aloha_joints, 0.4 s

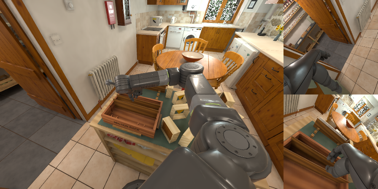R joints 86 53 -93 112 50 -107 118, 457 -321 161, 1 -6 -100, 47 -88 6, 16, tips 15 32 124, 24 63 126, 6 63 125, -9 40 62, -21 39 57. L joints -15 128 37 75 118 -77 9, 459 429 531, 0 0 -100, -100 0 0, 96, tips 15 12 123, 21 -106 124, 4 -106 125, -13 -107 122, -28 -104 102. Torso joints 366. Base. Head -40 41. Camera 58 -53 616, 57 -48 -66, -64 -77 0
[-0.257, 2.235, 0.642, 1.311, 2.061, -1.340, 0.160, 1.00, 0.015, 0.012, 0.123, 0.021, -0.106, 0.124, 0.004, -0.106, 0.125, -0.013, -0.107, 0.122, -0.028, -0.104, 0.102, 1.497, 0.928, -1.627, 1.960, 0.881, -1.860, 2.054, 0.17, 0.015, 0.032, 0.124, 0.024, 0.063, 0.126, 0.006, 0.063, 0.125, -0.009, 0.040, 0.062, -0.021, 0.039, 0.057, 0.366, 0.000, 0.000, 0.000, -0.694, 0.722]

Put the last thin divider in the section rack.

[-0.257, 2.237, 0.643, 1.307, 2.063, -1.341, 0.159, 1.00, 0.015, 0.012, 0.123, 0.021, -0.106, 0.124, 0.004, -0.106, 0.125, -0.013, -0.107, 0.122, -0.028, -0.104, 0.102, 1.630, 1.028, -1.600, 1.727, 0.929, -1.720, 1.707, 0.20, 0.015, 0.029, 0.124, 0.024, 0.064, 0.125, 0.006, 0.063, 0.125, -0.010, 0.040, 0.065, -0.021, 0.039, 0.059, 0.365, 0.000, 0.000, 0.000, -0.693, 0.721]
